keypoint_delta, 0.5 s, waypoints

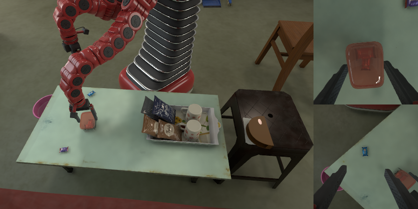R -391 638 751, -1 100 -1, 65 -1 -76, 80. L -355 809 529, 0 100 0, -99 0 -15, 76. Camera 870, 0 79 61, 100 0 0

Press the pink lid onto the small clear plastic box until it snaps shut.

R500500500500500500500500500 L501511500509501502490501499
